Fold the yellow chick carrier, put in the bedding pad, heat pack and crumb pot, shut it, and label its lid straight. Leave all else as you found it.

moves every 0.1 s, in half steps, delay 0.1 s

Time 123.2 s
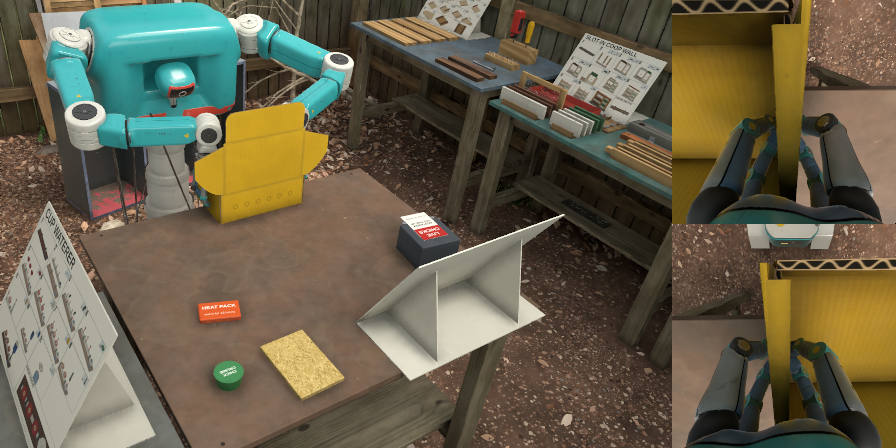C534 R435729609500600500598500480012t500485622i510500622m500510622r485500622e364674598 L487730643500600501521499598011t500515623i509500622m500491622r483500621e516665708

Li485501490
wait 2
R498494502 L498494502
R498482502 L498482502i485501490r512501494
R500468500 L500468502498498500500i485501490r512501494
R500452500 L500452502i485501490r512501494
R498444502 L500444500i485502491r512501494
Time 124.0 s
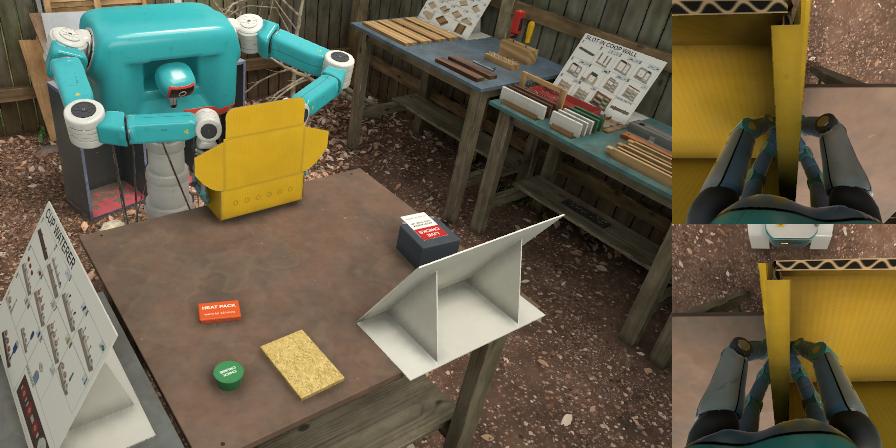C534 R435726609500600500598500479012t500485622i510500622m500509622r485500622e364672597 L487727643500600500521500598011t500515623i509500622m500491622r483500621e517663709

R498460502 L498460500i485502491r512501494
L498486502i485502491r512501495
Rm499483490 Li485502491m500515491r512502495
Rm499483490 Li485502491r512502495
Rm499483490 Li485502491r512502494
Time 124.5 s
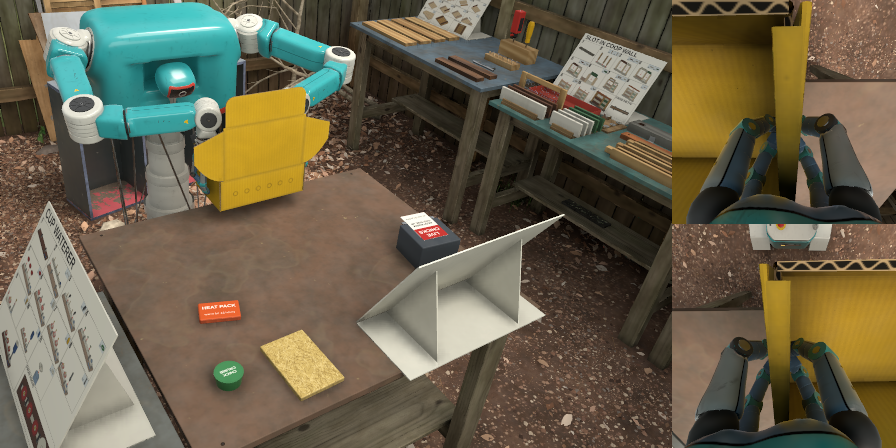C534 R435719609500600500598500479012t500485622i510500622m500510622r485500622e364669596 L487720643500600500520500598011t500515623i509500622m500491622r484500621e517660709

Rm499483490 Li485502491r512502494
Rm498483490r519500489 Li485502491r512502494
R498496504m498483490 L498496502i485502491m501515491r512502494
Rm498483490 Li485502491m501515491r512502494
Rm498483490 Li485502491m501515491r512502494
Rm498483490 Li485503491m501515491r512502494
Rm498483490 Li485503491m501515491r512502494
Rm498483490 Li485503491m501515491r512502494 B502500496
Rm498483490 Li485503491m501515491r512503494 B508500486
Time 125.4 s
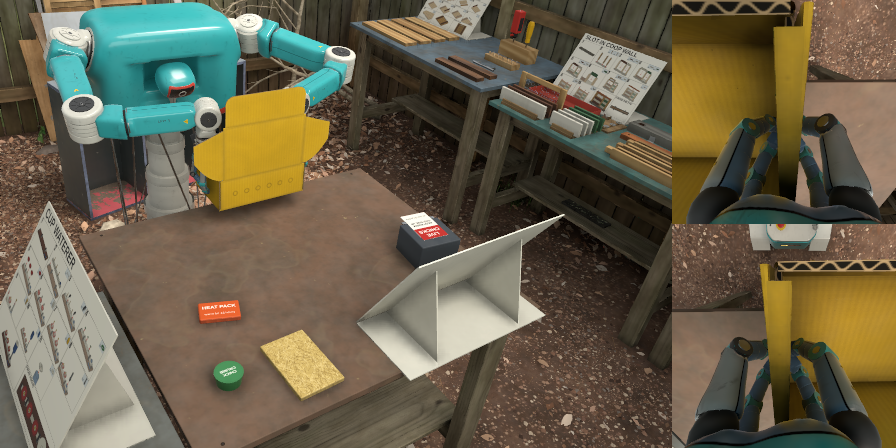C534 R435719609500600500598500479012t500485622i510500622m500510622r485500622e364669596 L486720643500600500520500598011t500515623i509500622m500491622r484500621e517660709

Rm498483490 Li485503491m501515491r512503494 B517499470
Rm498483490 Li485503491m501515491r512503494 B525498455
R498500496m498484490 Li485503491m501515491r512503494 B532497446
Rm498484490 L498498498i485503491m501515491r512503494 B537495441
Rm498484490 Li485503491m501515491r512503494 B540493440
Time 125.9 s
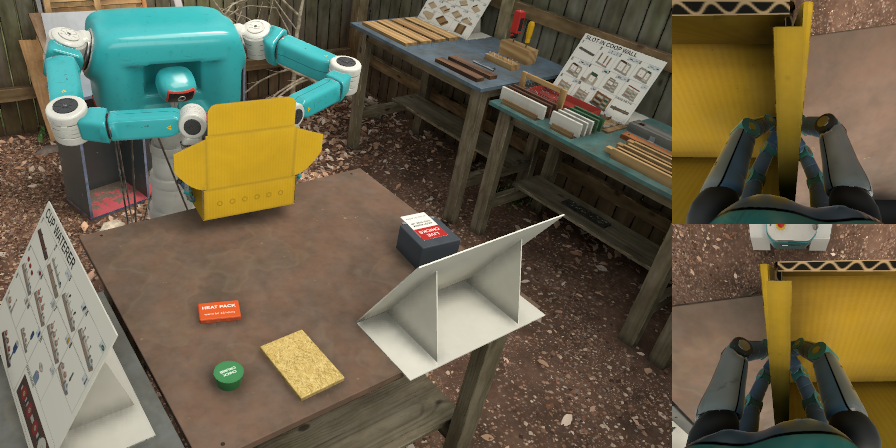C534 R426718594500600500594500466012t500485622i510500622m500510622r485500622e354669591 L482720621500600500534500594011t500515623i509500622m500491622r484500621e522660682

Rm497484490r519499489 L498498498i485503491m502515491r512503494 B541491446
Rm497484491r519499489 Li485503491m502515491r512503494 B540489454
Ri485499491m497484491r519499489 Li485503491m502515491r512503494 B537487461
Rm497484490r519499489 Li485503491m502515491r512503494 B531485472
Ri485499491m497484491r519499489 L500496504i485503491m502515491r512503494 B524484485
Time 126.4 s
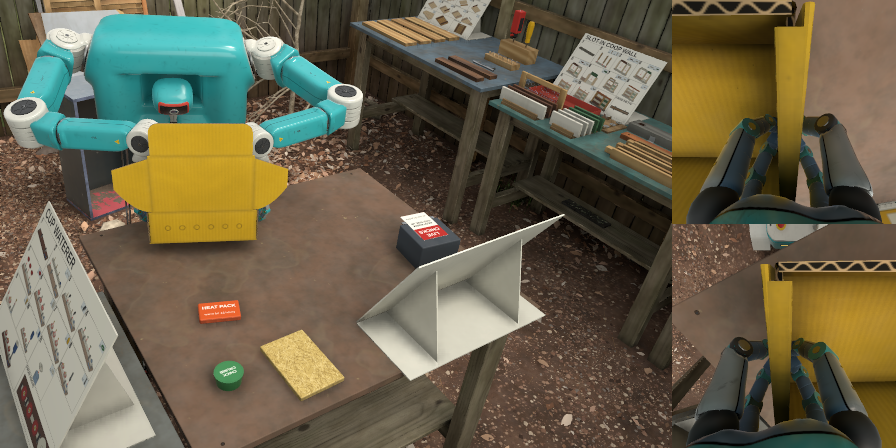C534 R406719570500600500583500444011t500485622i510500622m500510622r485500622e334669585 L467720582500600500556500583011t500515623i509500622m500491622r484500621e520660626

R504494504i485499491m497484491r519499489 Li485503491m502515491r512503493 B517482499
R502494506i485499491m497484491r519499489 Li485503491m502514491r512503493
Ri485499491m497484491r519499489 Li485504491m502514491r512503493 B506481524
Rt499512494i485499491m497484491r519499489 L502496506i485504491m502514491r512503494 B506482522
Rt499512494i485499491m497484491r519499489 Li485504491m502514491r512503494 B507482528
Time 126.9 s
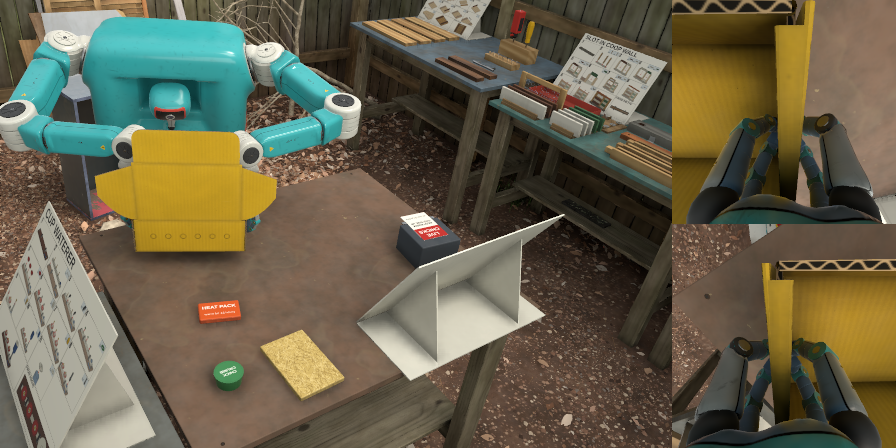C534 R401718562500600500579500439012t500485622i510500622m500510622r485500622e332669581 L463720570500600500561500579011t500515623i509500622m500491622r484500621e519660615

R500498500t499512494i485499491m497484491r519499489 L500498500i485504491m502514492r512503494 B508483541
R504496502t499512494i485499491m497484491r519499489 L504496502i485504491m502514492r512503494 B509484550
Rt499512494i485499491m497484491r520499489 Li485504491m502514492r512503494 B511486558
R502498500t499512494i485499491m497484491 L500498500i485504491m502514492r512503494 B512487567
Ri485499491m497484491 Li485504491m502514492r512504494 B514489577
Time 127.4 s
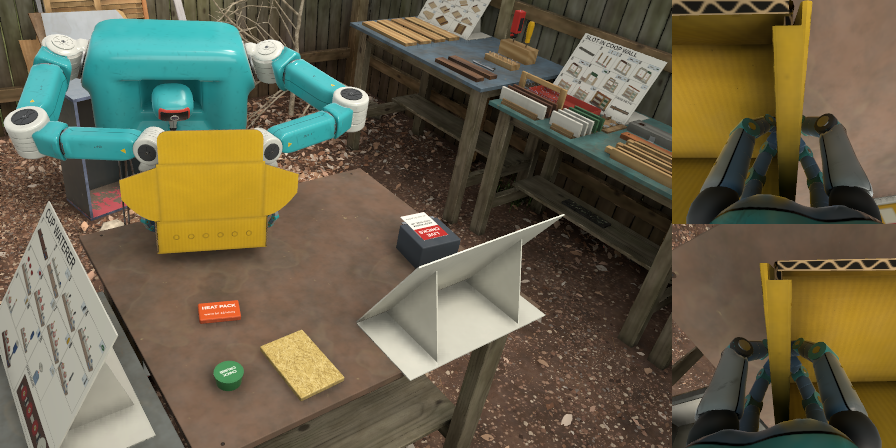C534 R414718560500600500586500449012t500485622i510500622m500510622r485500622e343669570 L474720575500600500551500586011t500515623i509500622m500491622r484500621e525660627

R504496502500498500500i485499491m497484490r520499488 Li485504491m502514492r512504494 B515491581
Rt499512493i485499491m497484490r519499488 L500496500i485504491m502514492r512504494 B516494586
Rt499512493i485499491m497484490r519499489 Li485504491m502514492r512504494 B516497590
Ri485499491m497484491r519499489 Li485504491m502514492r512504494 B516500589
Rt499512494i485499491m497484491r519499489 Li485504491m502514492r512504494 B517503585
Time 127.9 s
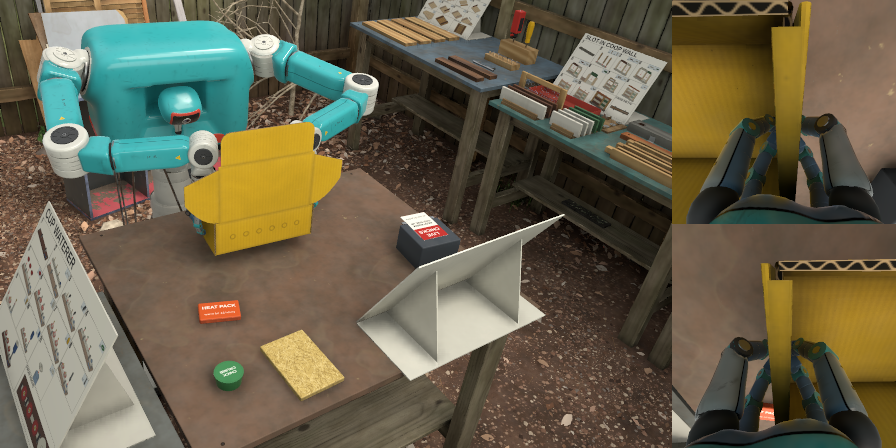C534 R445718562500600500597500475011t500485622i510500622m500510622r485500622e373669553 L498720593500600500526500597011t500515623i509500622m500491622r484500621e533660657

Rt499512494i485499491m497484491r519499489 Li485504491m502514492r512504494 B517506581
Rt499512494i485499491m497484491r519499489 Lt501486492i485504491m502514492r512504494 B516509575
Rt499512494i485499491m496484491r519499489 Li485504491m503514492r512504494 B514512563
R498496502i485499491m496484490 Li485504491m503514492r511504494 B513515551
R498498500i485499491m496484490 Li485504491m503514492r511504494 B512518542
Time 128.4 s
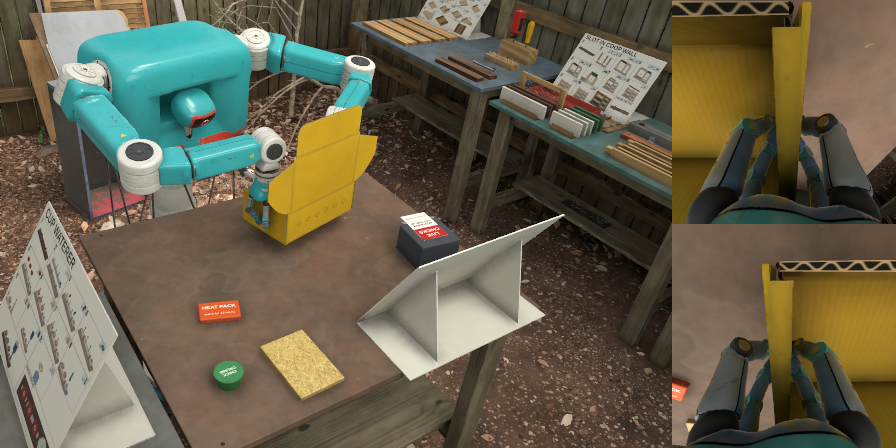C534 R479718575500600500600500508011t500485622i510500622m500510622r485500622e415669543 L519720622500600500492500600011t500515622i509500622m500491622r484500621e531660694

Rt499512493i485499491m496484490 Li485504491m503514492r511504494 B511521536
Rm496484491r519499489 Li485504491m503514492r511504494 B510523528
Rt499512494m496484491r519499489 Li485504491m503514492r511504494 B509525522
Rt499512494m496484491r519499489 Li485504491m503513492r511504494 B508526517
R498496502t499512494m496484491r519499489 L498496500i485504491m503513492r511504494 B507527511
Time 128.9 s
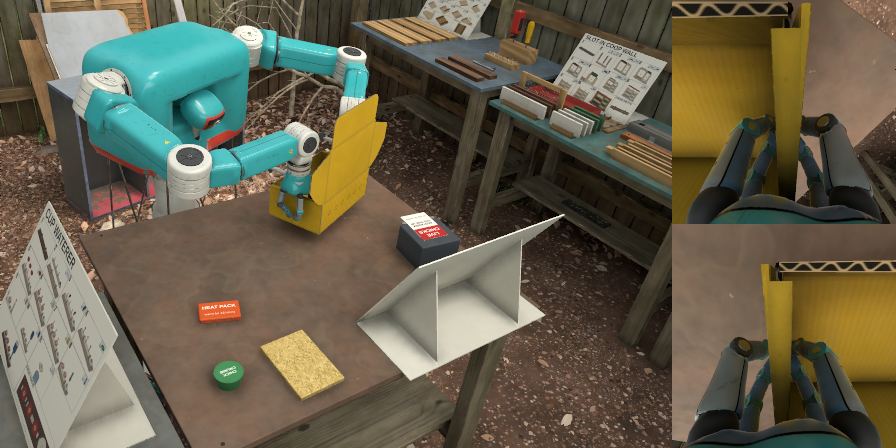C534 R496719586500600500597500526011t500485622i510500622m500510622r485500622e438669542 L527720639500600500474500597011t500515622i509500622m500491622r484500621e525660712

Rt499512494m496484491r519499489 Li485504490m503513492r511504494 B506528503
R496496500t499512494m496484491r519499489 Li485504490m503513492r511504494
Ri486499492m496484491 Li485504490m503513492r511504494
R498496500500502500500m496484491 Li485504490m503513492r511504494
R498496502t499512493i486499491m496484490 Li485504490m503513492r511504494
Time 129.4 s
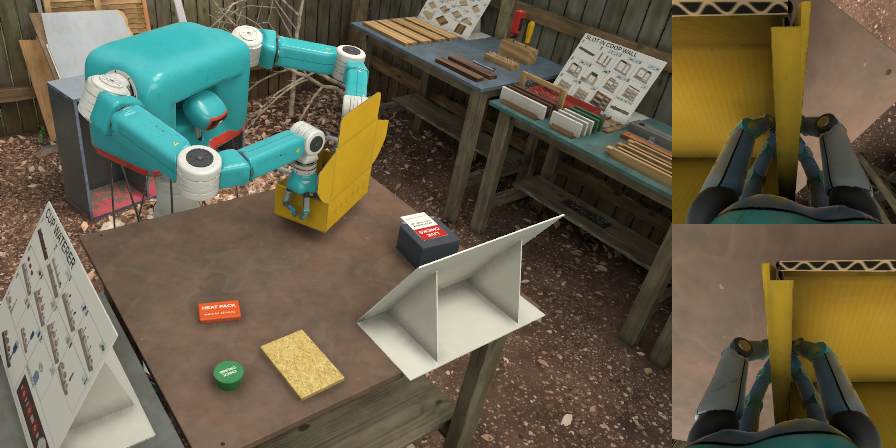C534 R498719587500600500596500528011t500485622i510500622m500510622r485500622e442669542 L528720641500600500472500596011t500515622i509500622m500491622r484500621e525660714

R498496502500500500500t499512493i486499491m496484490r521499487 Li485504491m503513493r511504495
Rt499512493i486499491m496484490r521499487 L500498500i485505491m503513493r511504495
R500498500t499512494i486499492m496484491r519499489 Li485505491m503513493r511504495
Rt499512494i486499492m496484491 Li485505491m503513492r511504495
Rt499512494i486499492m496484491r520499488 Li484505491m503513492r511504495
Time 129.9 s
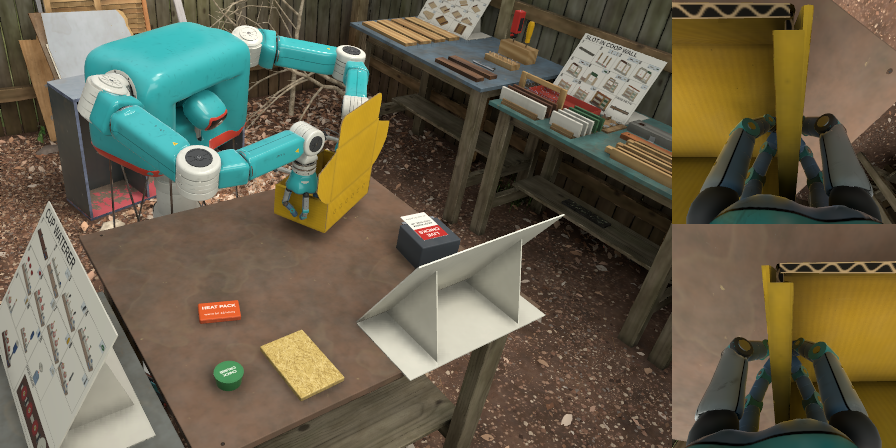C534 R498718586500600500596500528011t500485622i510500622m500510622r485500622e442669542 L528720641500600500472500596011t500515622i509500622m500491622r484500621e525660714

Rt499512494i486499492m496484491 Lt501486492i484505490m503513492r511504494
R501498488t499512494m496484491 L501498488t501486492i484505490m503513492r511504494 B500500500
R503500460m496484491 L503500460t501486492i484505490m503513492r511504494
R504502440t499512493m496484491r521499487 L504500440t501486492i485505490m503513492r511504494
R507506426500502500500t499512493m496484490r519499488 L507502426t501486492i484505490m504513492r510505494
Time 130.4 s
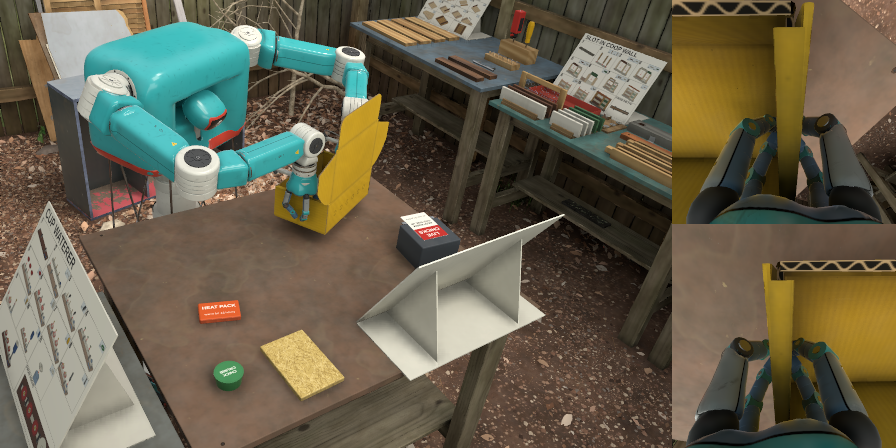C534 R498719585500600500596500528011t500485622i510500622m500510622r485500622e440669541 L528720640500600500472500596011t500515622i509500622m500491622r484500621e524661711

R507508428t499512493m496484490r521499487 L509506426t501486492i485505490m504513492r510505494
R504504432t499512494m496484491 L505502430t501486493i485505491m504513493r510505495
R502510444t499512494m496484491r519500489 L502510444t501486492i484505490m504513492r510505495
R502528468t499512494m496484491 L502528468t501486492i484505490m504513492r510505495
R503540488t499512493m496484491r519500488 L503538488t501486492i485505490m504513492r510505495
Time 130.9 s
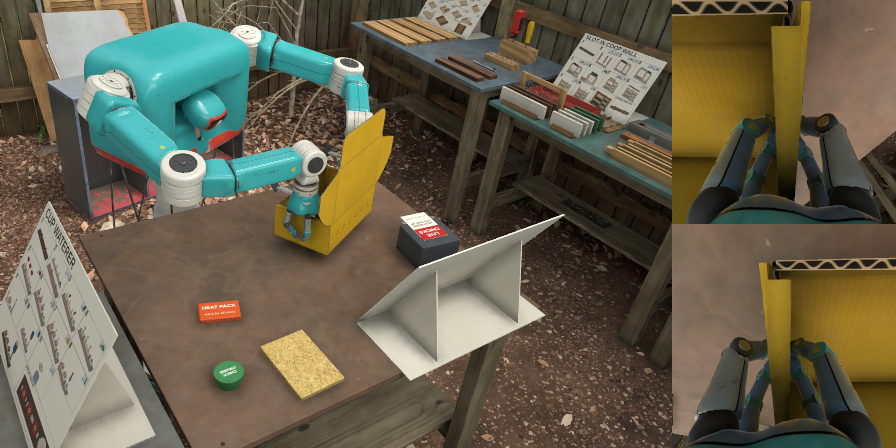C534 R500721565500600501596500527011t500485622i510500622m500510622r485500622e435669534 L530722619500600500472499596011t500515622i509500622m500491622r484500620e523663691

R502534500m496484491r520500488 L502534500t501486492i485505491m504513492r510505495
R498522502t500507497i492500496m497491496r512500494 L498522502t500492496i492503495m502507496r506503497
R498508502t500501500i499500500m500499500r501500500 Lt500499500i499500500m500501500r501500500
Rt500499500i501500500m500501500r499500500 Lt500501500i501500500m500499500r499500500
Rt500498500i502500500m500502500r498500500 L500496500t500502500i502500500m500498500r498500500
